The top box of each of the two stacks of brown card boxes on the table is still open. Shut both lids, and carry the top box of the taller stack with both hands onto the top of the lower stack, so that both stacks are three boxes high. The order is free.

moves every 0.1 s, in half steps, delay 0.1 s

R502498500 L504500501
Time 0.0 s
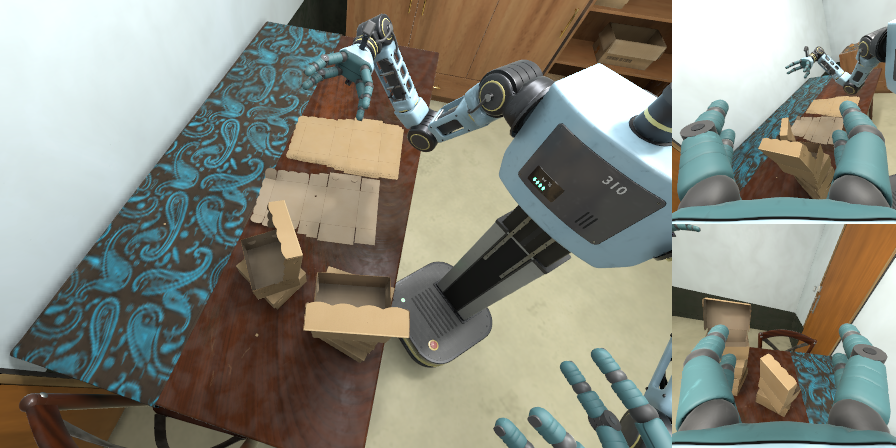C561 R504604385458507410412473539112t519434631i519566631m481566631r481434631e573658418 L555581248456507590584540538112t519566631i519434631m481434631r481566631e621631231

R502502502 L504502501
R502510502e500512500 L504510499e498510500
R504522501e500524500 L502522500e498522500
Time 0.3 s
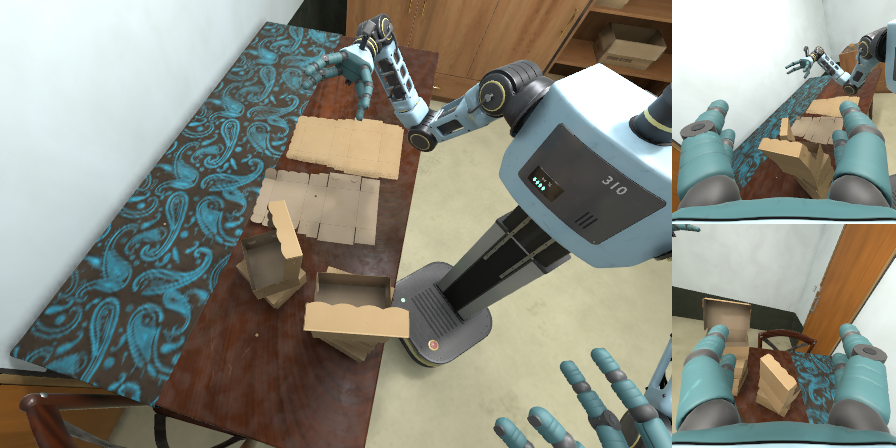C561 R504604385458507410412473539112t519434631i519566631m481566631r481434631e573659418 L555581248456507590584539538112t519566631i519434631m481434631r481566631e621632231

R504536499e498538500 L502536500e498536500
R502548500e500548498 L502550502e500548500
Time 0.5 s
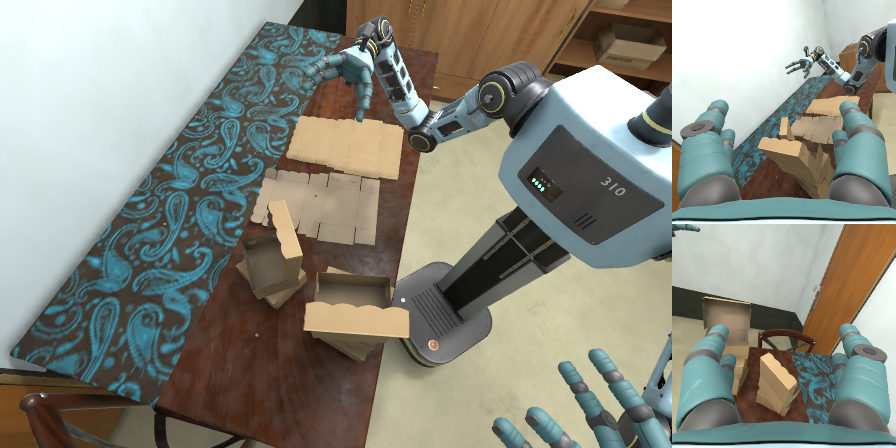C561 R504606385458507410412473539112t519434631i519566631m481566631r481434631e573662418 L555583248457507590584539538112t519566631i519434631m481434631r481566631e621634231

R502562500e505556495 L502562502e502558502
R502564500e505558495 L504564501e502560502
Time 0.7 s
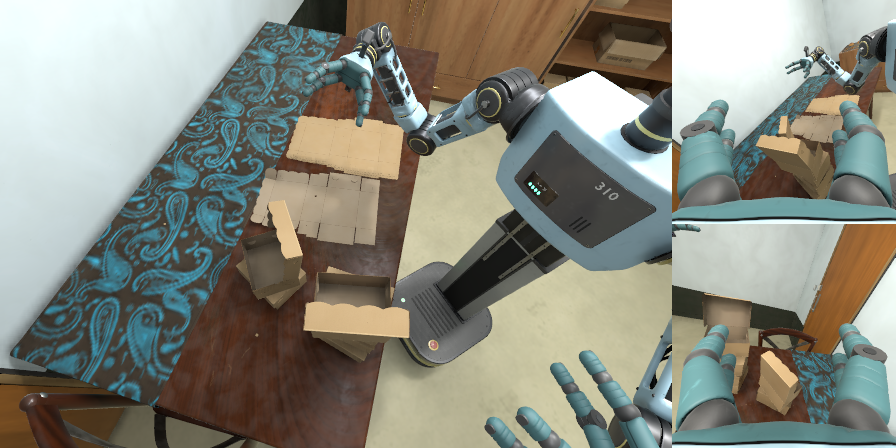C561 R504610385458507410412473539112t519434631i519566631m481566631r481434631e573666418 L554587248457507590584539538112t519566631i519434631m481434631r481566631e621639231

R504560499e504556497 L504560499e500558502
R504554501e502554500 L504554499e500554500
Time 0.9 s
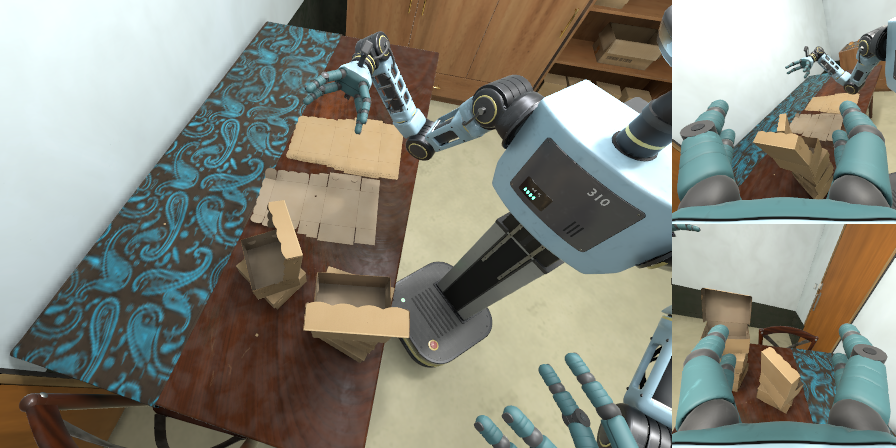C561 R503616385458507410412473539112t519434631i519566631m481566631r481434631e574671417 L555593248456507590584539538112t519566631i519434631m481434631r481566631e622644231

R504550501e498552502 L502550500e498550500
R502552502e498552500 L502550502e498552500
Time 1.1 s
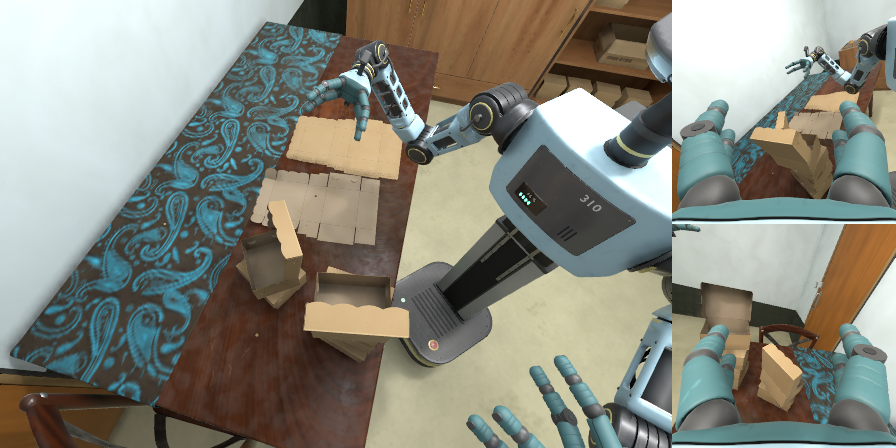C561 R504620385458507410412473539112t519434631i519566631m481566631r481434631e574675417 L555597248456507590584539538112t519566631i519434631m481434631r481566631e622648231

R502550500e498552500 L502550502e498552500
R502552500e498552500 L502552502e500552500
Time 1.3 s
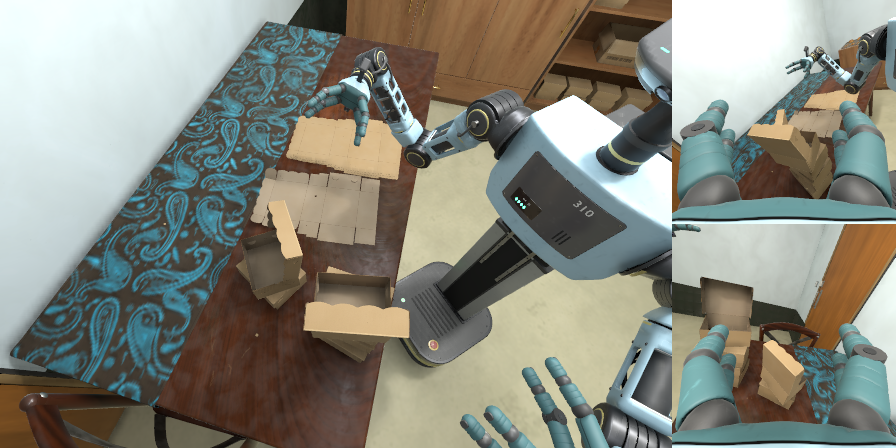C561 R504626385458507410412473539112t519434631i519566631m481566631r481434631e574680417 L555603248456507590584539538112t519566631i519434631m481434631r481566631e622653231

R502550500e498552502 L504550499e500552500
R504552499e498554500 L504552499e500552500
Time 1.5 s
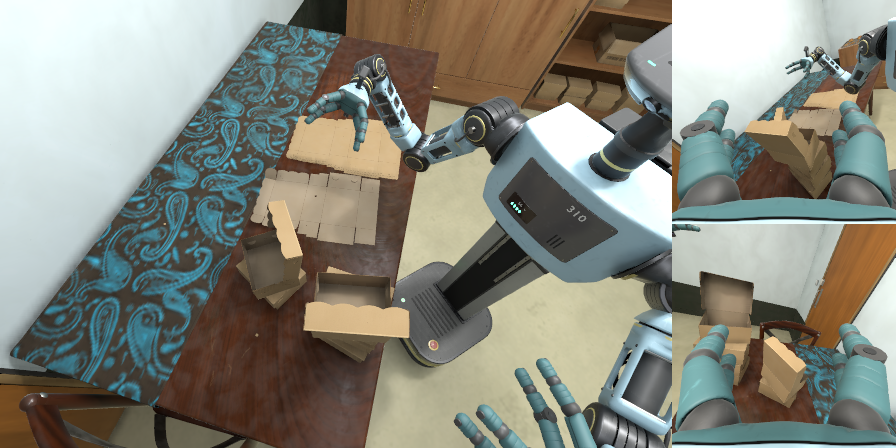C561 R504629385458507410412473539112t519434631i519566631m481566631r481434631e574684417 L554606248456507590584539538112t519566631i519434631m481434631r481566631e622657231

R504552501e498554500 L504552499e498554500
R502552502e498554500 L502554502e498554500
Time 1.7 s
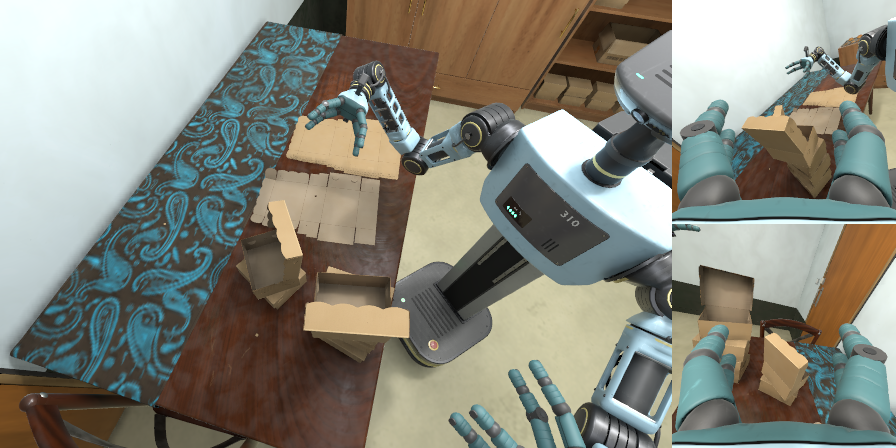C561 R504633385458507410412473539112t519434631i519566631m481566631r481434631e574688417 L555610248456507590584539538112t519566631i519434631m481434631r481566631e622661231

R502552502e500554500 L502554502e500554500
R502550500e498552500 L502552502e500552500
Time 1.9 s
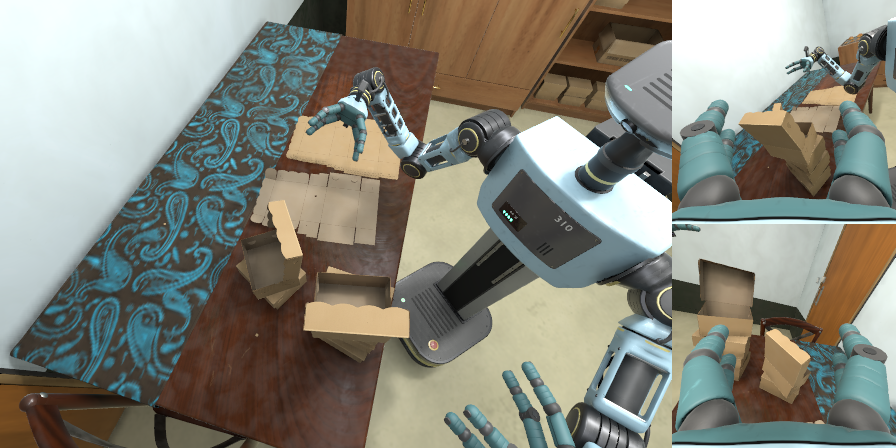C561 R504638385458507410412473539112t519434631i519566631m481566631r481434631e574693417 L555615248456507590584539538112t519566631i519434631m481434631r481566631e622666231

R502552500e500552500 L504552499e500552500
R502550500e498552500 L504550499e498550500
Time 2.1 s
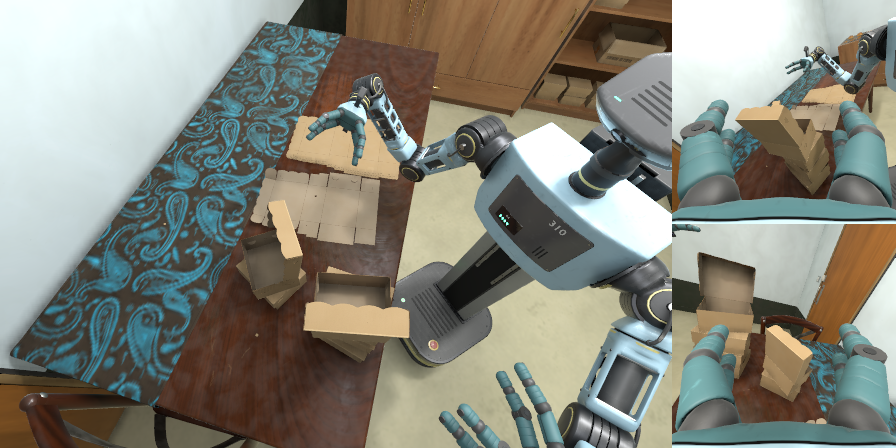C561 R504643385458507410412473539112t519434631i519566631m481566631r481434631e574697417 L555620248457507590584539538112t519566631i519434631m481434631r481566631e622670231

R502550500e498552502 L502550500e498550500
R502544502e495550505 L502544502e496548499
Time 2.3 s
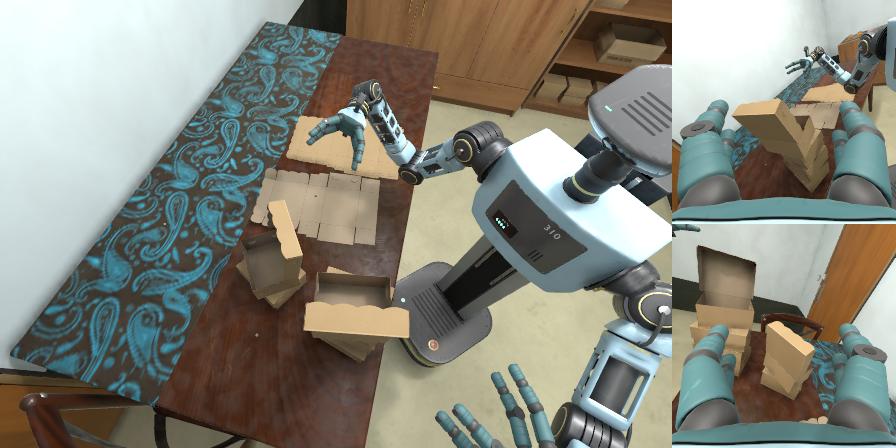C561 R504646385458507410412473539112t519434631i519566631m481566631r481434631e574701417 L555623248457507590584539538112t519566631i519434631m481434631r481566631e622675231

R502534502e493542505 L502534502e495540497
R504520501e492528503 L502520502e496524499
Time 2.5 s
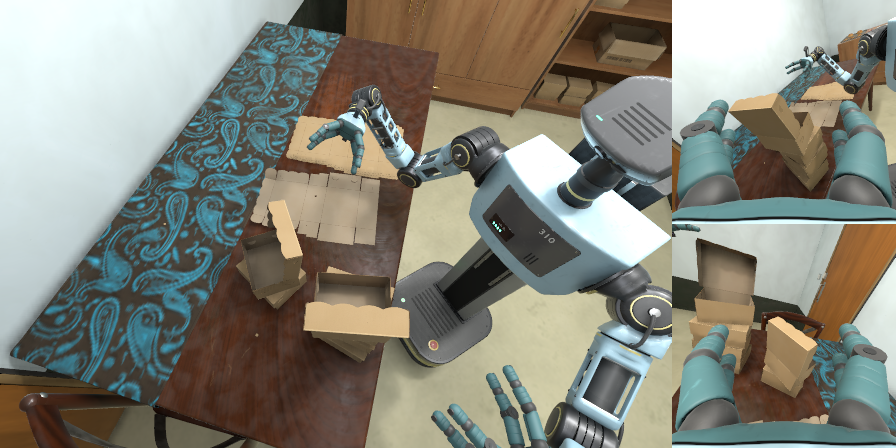C561 R504650385458507410412473539112t519434631i519566631m481566631r481434631e573705418 L555627248457507590584539538112t519566631i519434631m481434631r481566631e621678231

Re496514501
hold
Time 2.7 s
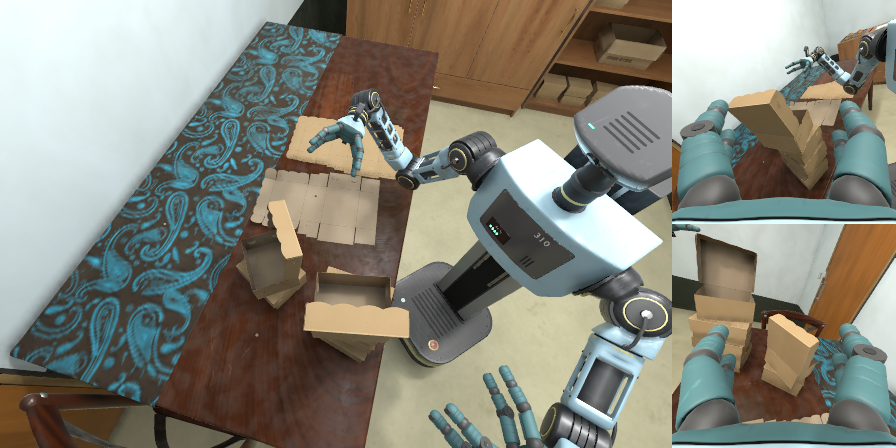C561 R504652385458507410412473539112t519434631i519566631m481566631r481434631e573707418 L554629248457507590584539538112t519566631i519434631m481434631r481566631e621680231

hold
R502500500
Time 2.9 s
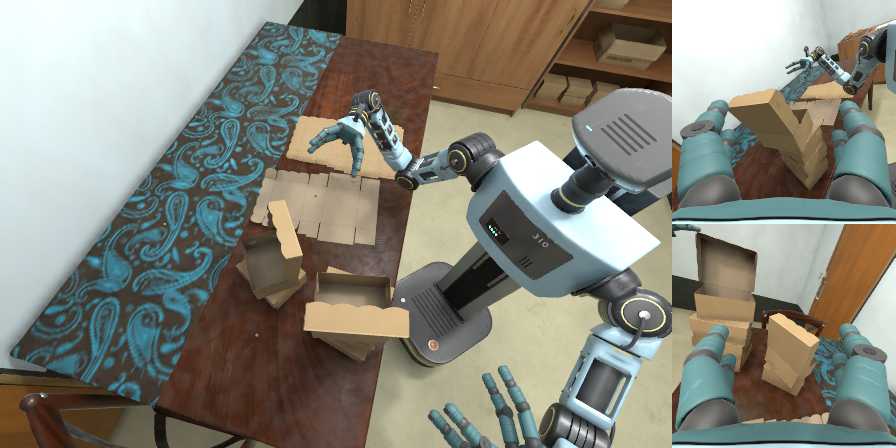C561 R504652385458507410412473539112t519434631i519566631m481566631r481434631e573707418 L555629248457507590584539538112t519566631i519434631m481434631r481566631e621680231

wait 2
R501502492501502496500t500508500i500492500m500492500r500508500 L500498500501494494500t500492500i500509500m500509500r500491500
R500506484504504489500t500512500i500488500m500488500r500512500 L494496499502488488500t500488500i500512500m500512500r500488500
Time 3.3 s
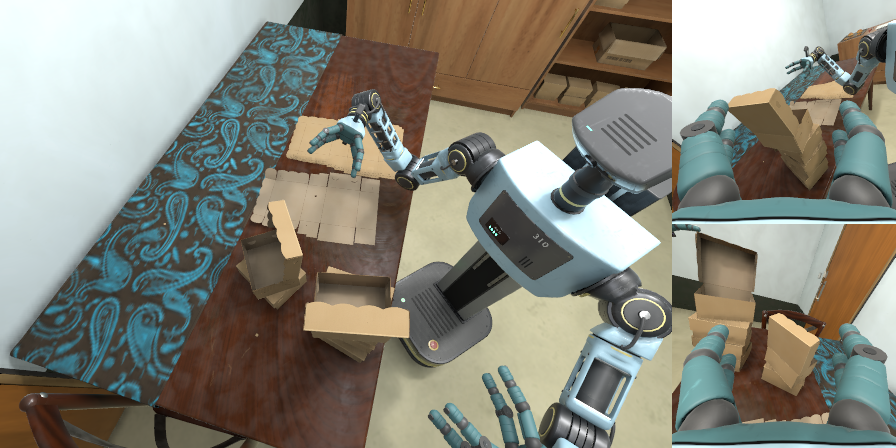C561 R504652385458507410412473539112t519434631i519565631m481565631r481435631e573707418 L554629248456507590584539538112t519566631i519434631m481434631r481566631e621680231

R500510472509508478500t500511500i500489500m500489500r500511500 L488494498503482479500t500489500i500512500m500512500r500488500
R498514460512510472500t500511499i500490499m500490499r500510499 L482492499502476471500t500489500i500511500m500511500r500489500
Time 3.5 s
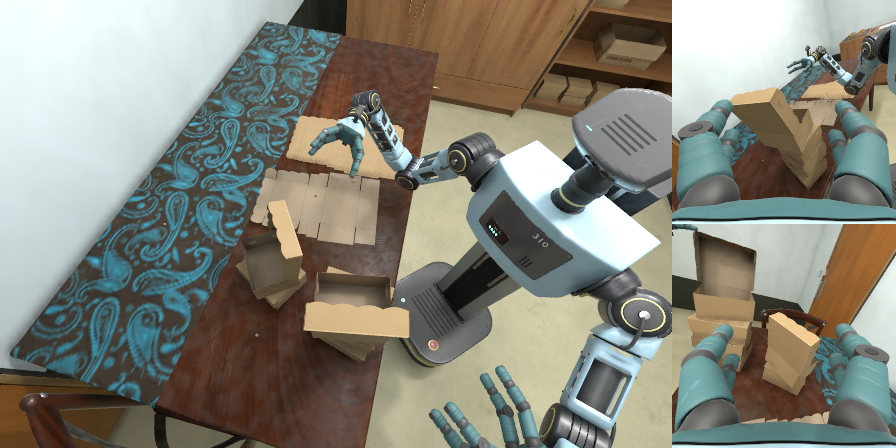C561 R503653383457510410412475540097t519444631i519557632m481557632r481443632e573706419 L554629248454508588584536541097t519557631i519443631m481443631r481557631e622679230

R497516452513510468500t500511500i500489500m500489500r500511500 L477490497503472467500t500489500i500511500m500511500r500489500
R496516448513512468500t500510500i500489500m500489500r500511500 L473490498505470465500t500489500i500511500m500511500r500489500
